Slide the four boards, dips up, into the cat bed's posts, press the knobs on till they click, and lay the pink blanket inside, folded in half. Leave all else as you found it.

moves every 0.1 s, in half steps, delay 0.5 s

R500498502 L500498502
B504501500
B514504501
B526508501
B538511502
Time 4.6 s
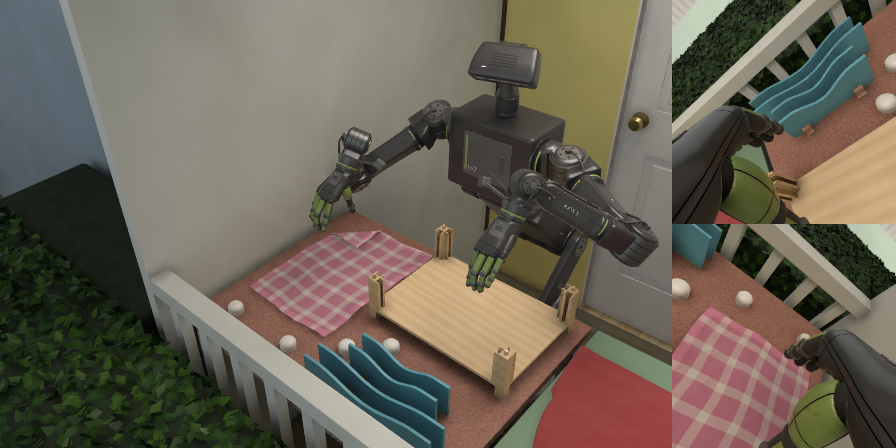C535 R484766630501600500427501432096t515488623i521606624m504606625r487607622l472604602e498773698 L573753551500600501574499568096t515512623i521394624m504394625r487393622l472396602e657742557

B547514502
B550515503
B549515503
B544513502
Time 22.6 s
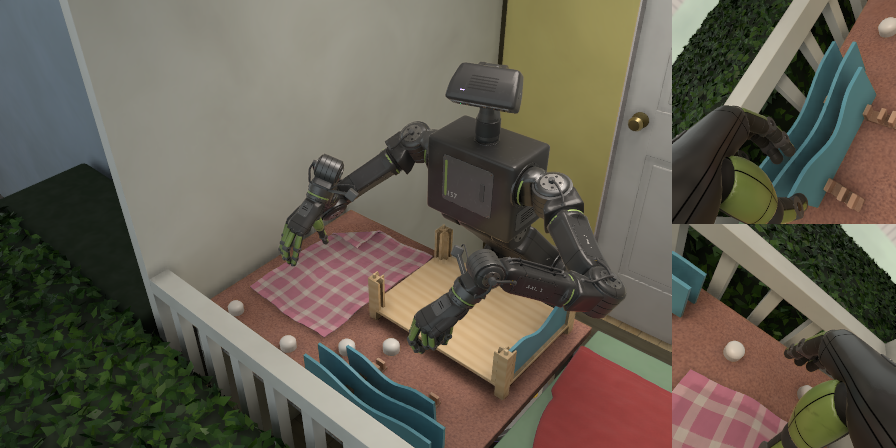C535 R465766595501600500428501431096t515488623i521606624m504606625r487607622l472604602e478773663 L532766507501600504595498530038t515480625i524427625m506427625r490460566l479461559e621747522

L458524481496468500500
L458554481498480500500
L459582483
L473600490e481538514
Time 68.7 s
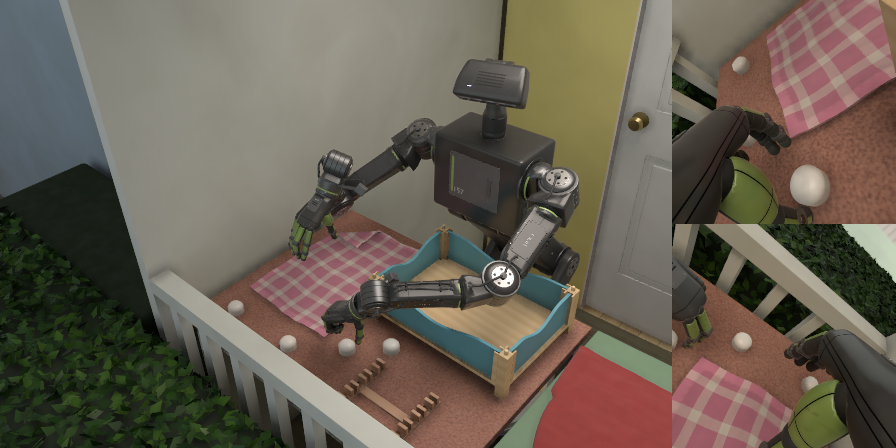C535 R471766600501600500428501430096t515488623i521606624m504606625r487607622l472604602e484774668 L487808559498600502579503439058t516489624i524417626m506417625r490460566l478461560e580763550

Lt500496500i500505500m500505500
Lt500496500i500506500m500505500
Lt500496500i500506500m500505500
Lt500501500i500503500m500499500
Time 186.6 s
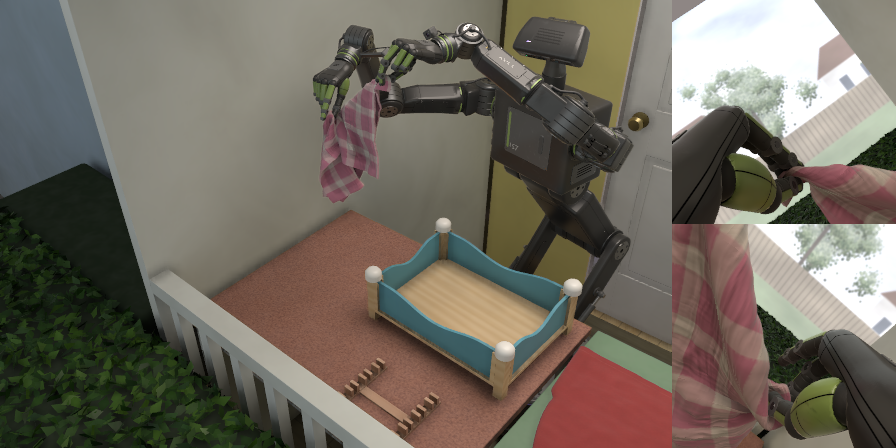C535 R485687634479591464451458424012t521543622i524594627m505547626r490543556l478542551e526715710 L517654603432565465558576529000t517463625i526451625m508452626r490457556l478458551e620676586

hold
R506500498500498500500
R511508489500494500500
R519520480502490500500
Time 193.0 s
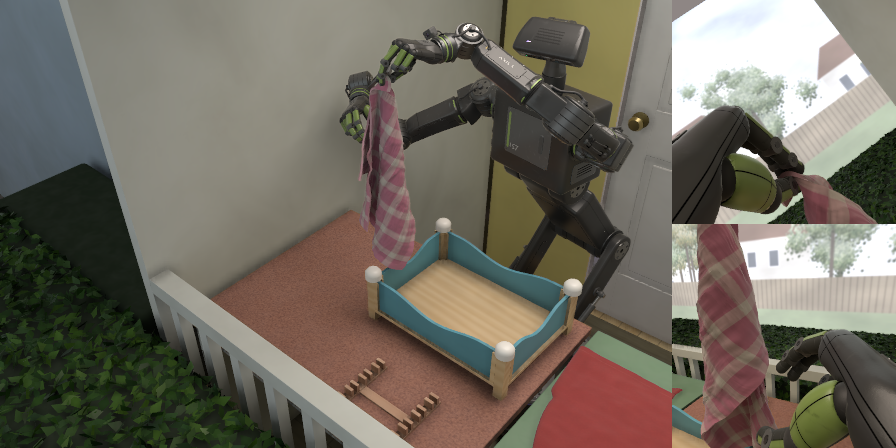C535 R509713650533561428440454434056t515511624i523583625m506582625r490540566l478539560e534758734 L517654603432565465558576529000t517463625i526451625m508452626r490457556l478458551e620676586

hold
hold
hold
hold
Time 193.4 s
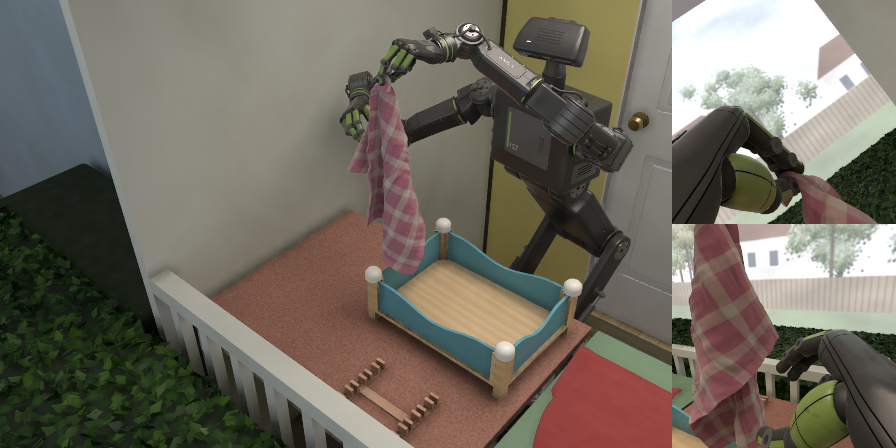C535 R509713650533561428440454434056t515511624i523583625m506582625r490540566l478539560e534758734 L517654603432565465558576529000t517463625i526451625m508452626r490457556l478458551e620676586

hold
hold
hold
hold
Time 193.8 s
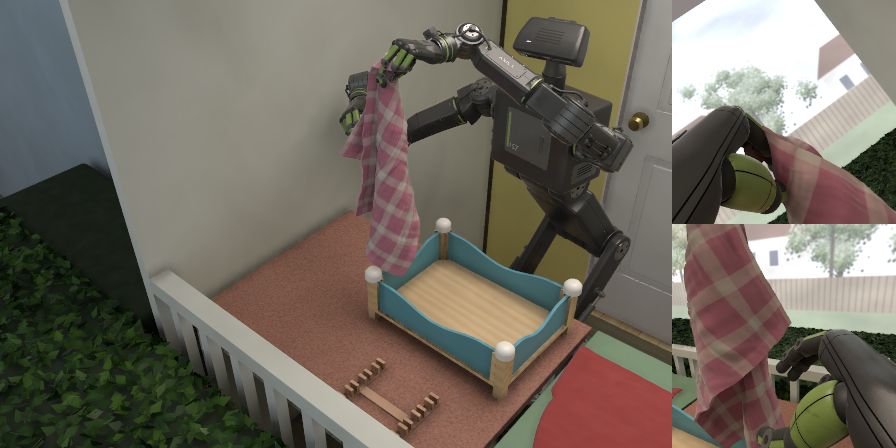C535 R509713650533561428440454434056t515511624i523583625m506582625r490540566l478539560e534758734 L517654603432565465558576529000t517463625i526451625m508452626r490457556l478458551e620676586

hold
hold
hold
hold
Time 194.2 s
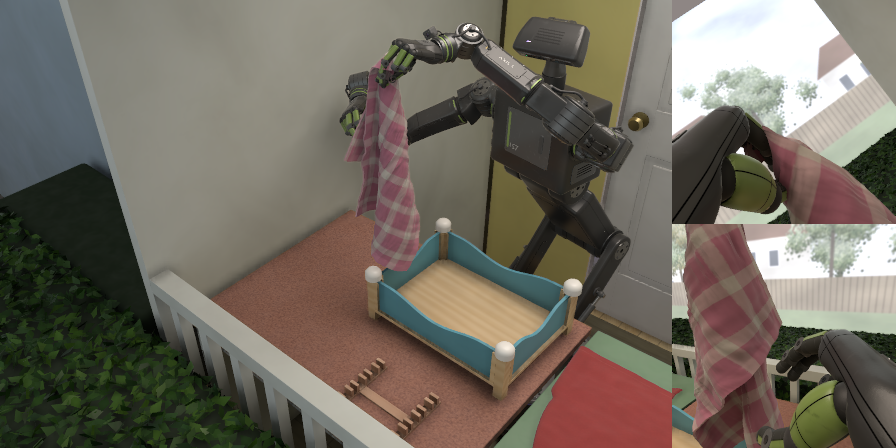C535 R509713650533561428440454434056t515511624i523583625m506582625r490540566l478539560e534758734 L517654603432565465558576529000t517463625i526451625m508452626r490457556l478458551e620676586

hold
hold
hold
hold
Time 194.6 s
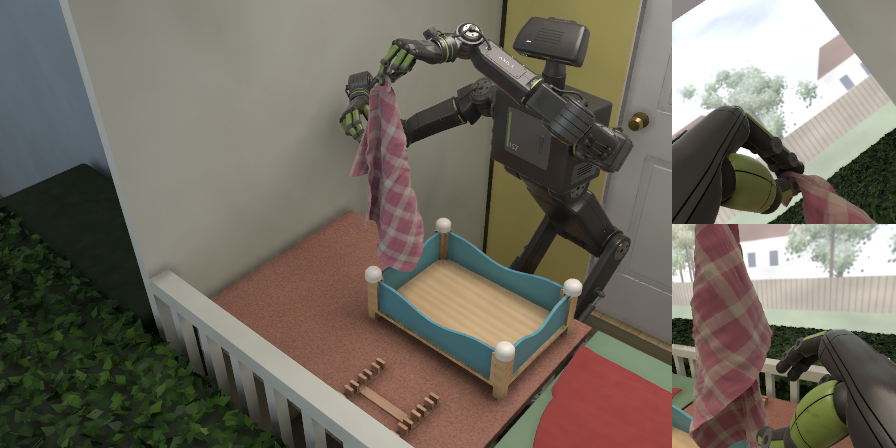C535 R509713650533561428440454434056t515511624i523583625m506582625r490540566l478539560e534758734 L517654603432565465558576529000t517463625i526451625m508452626r490457556l478458551e620676586

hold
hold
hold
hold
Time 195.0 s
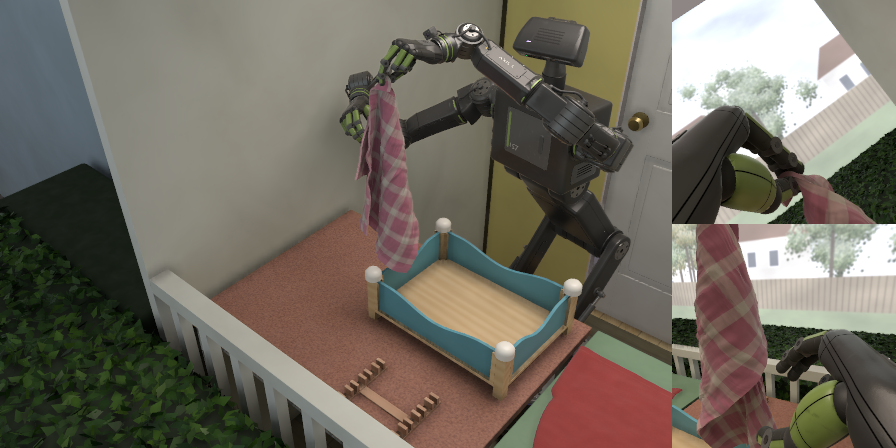C535 R509713650533561428440454434056t515511624i523583625m506582625r490540566l478539560e534758734 L517654603432565465558576529000t517463625i526451625m508452626r490457556l478458551e620676586

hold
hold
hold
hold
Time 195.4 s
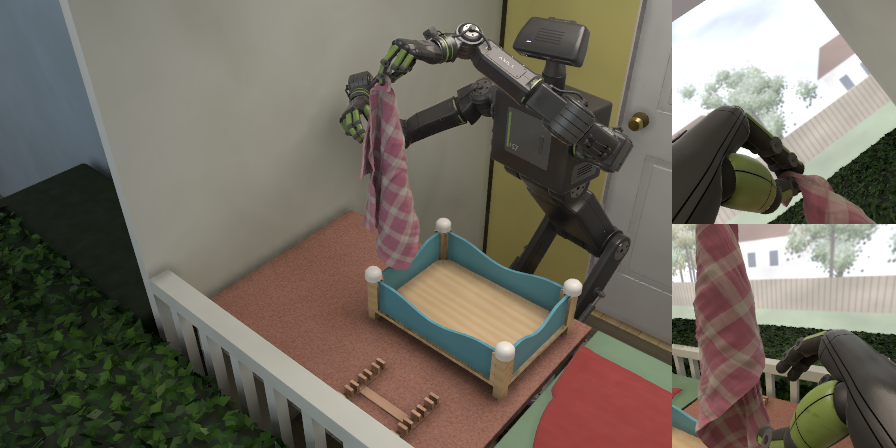C535 R509713650533561428440454434056t515511624i523583625m506582625r490540566l478539560e534758734 L517654603432565465558576529000t517463625i526451625m508452626r490457556l478458551e620676586

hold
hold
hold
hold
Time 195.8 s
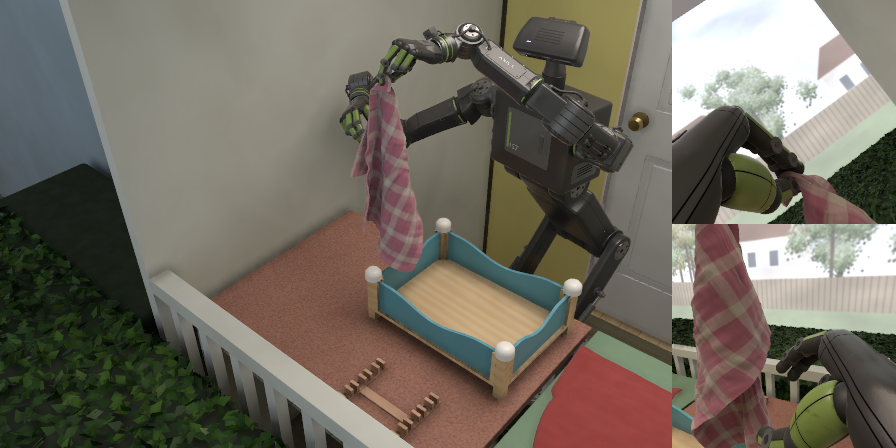C535 R509713650533561428440454434056t515511624i523583625m506582625r490540566l478539560e534758734 L517654603432565465558576529000t517463625i526451625m508452626r490457556l478458551e620676586

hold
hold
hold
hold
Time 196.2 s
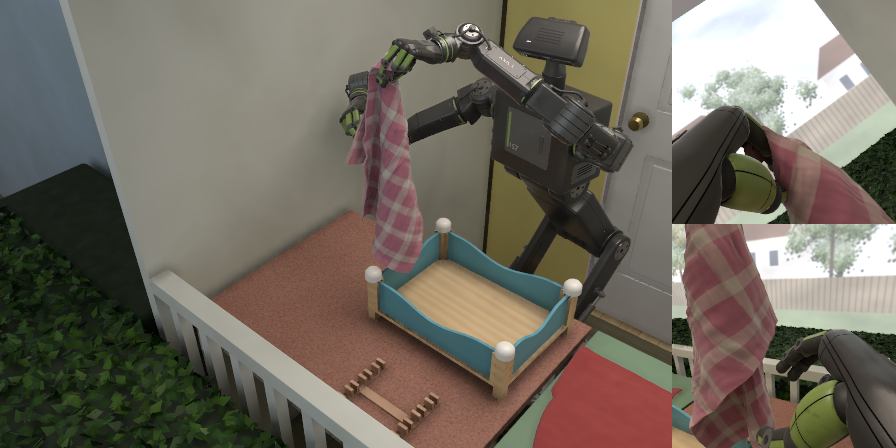C535 R509713650533561428440454434056t515511624i523583625m506582625r490540566l478539560e534758734 L517654603432565465558576529000t517463625i526451625m508452626r490457556l478458551e620676586

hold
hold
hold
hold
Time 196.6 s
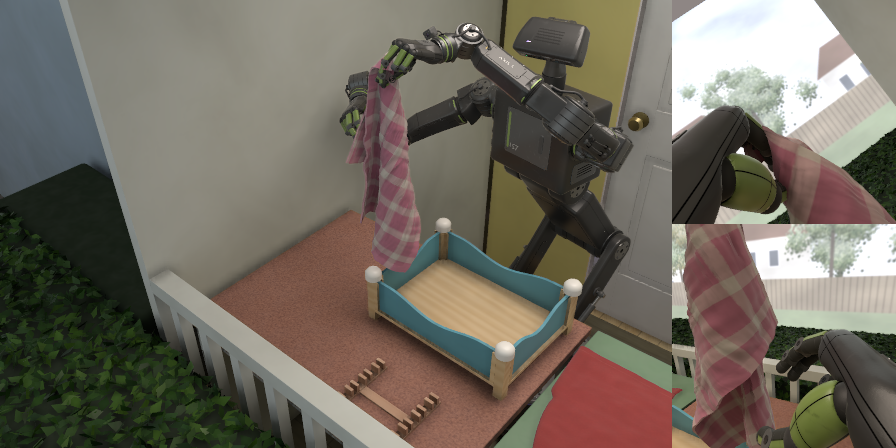C535 R509713650533561428440454434056t515511624i523583625m506582625r490540566l478539560e534758734 L517654603432565465558576529000t517463625i526451625m508452626r490457556l478458551e620676586

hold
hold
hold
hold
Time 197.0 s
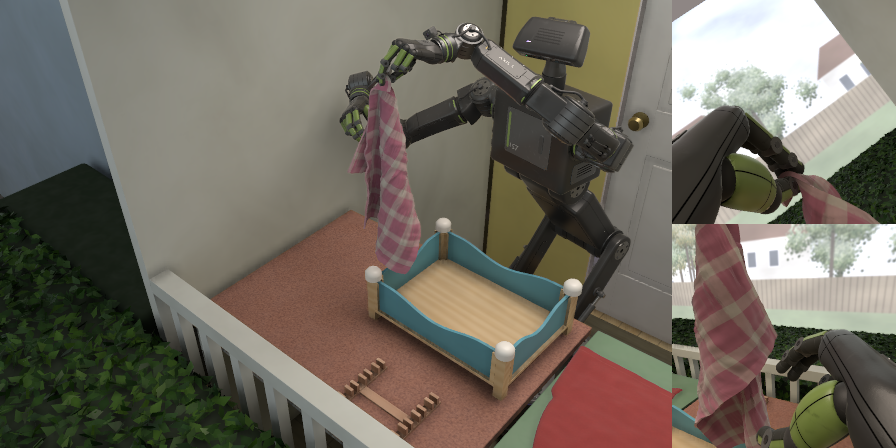C535 R509713650533561428440454434056t515511624i523583625m506582625r490540566l478539560e534758734 L517654603432565465558576529000t517463625i526451625m508452626r490457556l478458551e620676586

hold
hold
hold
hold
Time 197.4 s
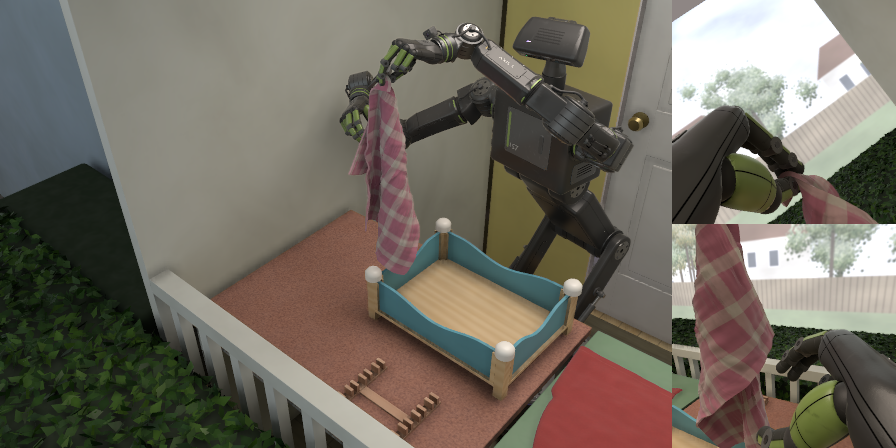C535 R509713650533561428440454434056t515511624i523583625m506582625r490540566l478539560e534758734 L517654603432565465558576529000t517463625i526451625m508452626r490457556l478458551e620676586

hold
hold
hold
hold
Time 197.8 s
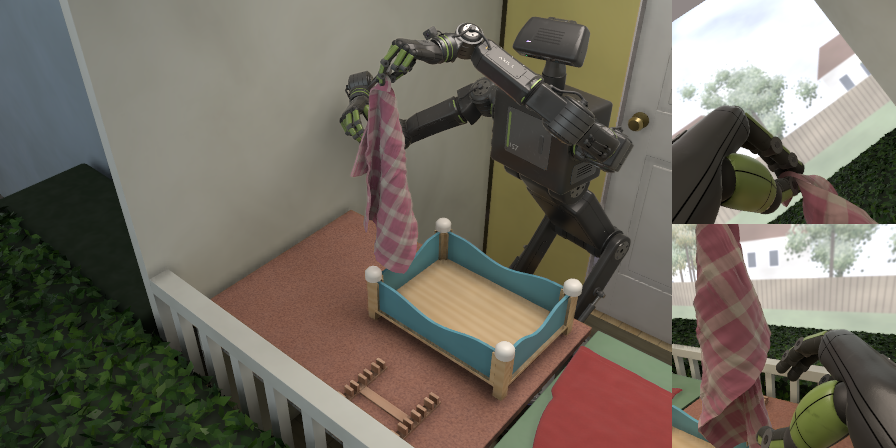C535 R509713650533561428440454434056t515511624i523583625m506582625r490540566l478539560e534758734 L517654603432565465558576529000t517463625i526451625m508452626r490457556l478458551e620676586

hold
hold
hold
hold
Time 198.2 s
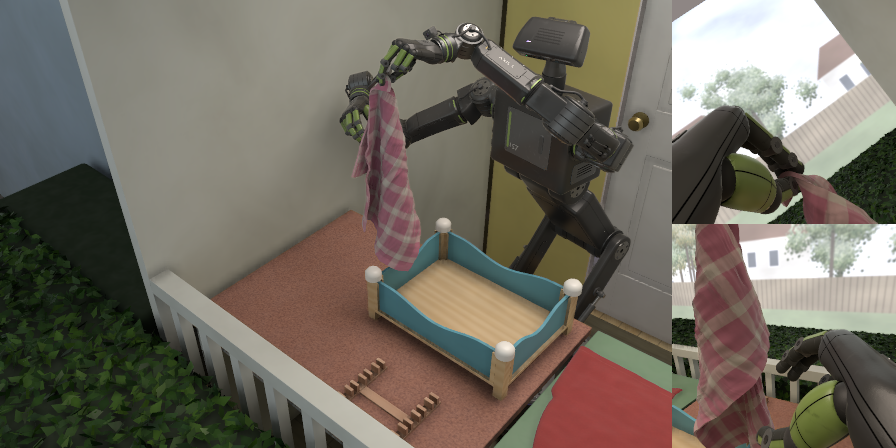C535 R509713650533561428440454434056t515511624i523583625m506582625r490540566l478539560e534758734 L517654603432565465558576529000t517463625i526451625m508452626r490457556l478458551e620676586

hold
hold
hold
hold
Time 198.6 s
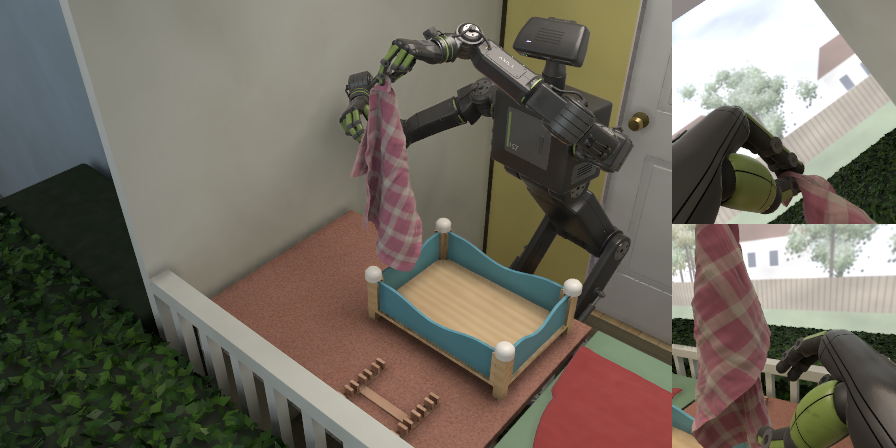C535 R509713650533561428440454434056t515511624i523583625m506582625r490540566l478539560e534758734 L517654603432565465558576529000t517463625i526451625m508452626r490457556l478458551e620676586

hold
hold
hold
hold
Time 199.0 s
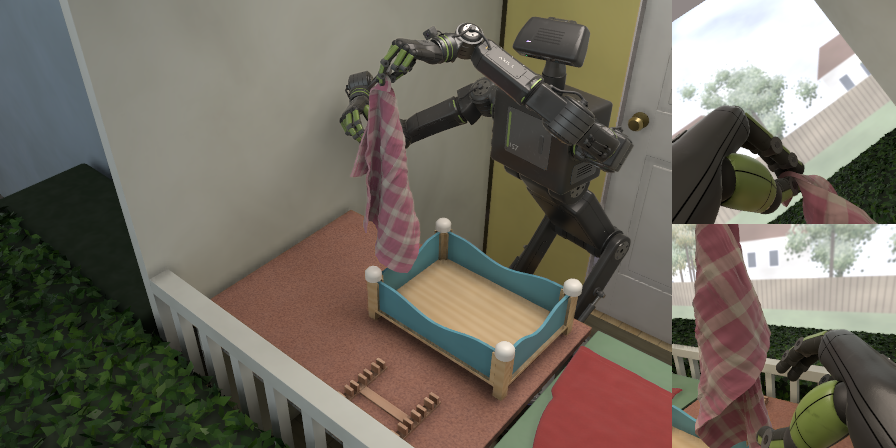C535 R509713650533561428440454434056t515511624i523583625m506582625r490540566l478539560e534758734 L517654603432565465558576529000t517463625i526451625m508452626r490457556l478458551e620676586

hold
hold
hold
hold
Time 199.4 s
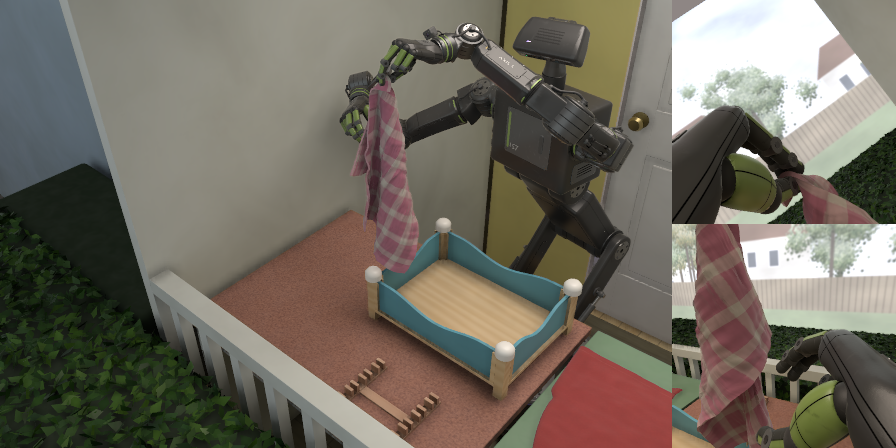C535 R509713650533561428440454434056t515511624i523583625m506582625r490540566l478539560e534758734 L517654603432565465558576529000t517463625i526451625m508452626r490457556l478458551e620676586

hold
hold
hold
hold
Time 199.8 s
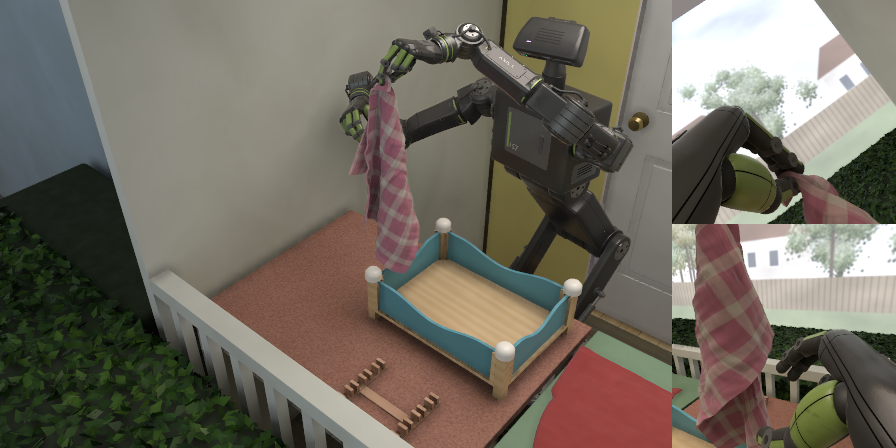C535 R509713650533561428440454434056t515511624i523583625m506582625r490540566l478539560e534758734 L517654603432565465558576529000t517463625i526451625m508452626r490457556l478458551e620676586

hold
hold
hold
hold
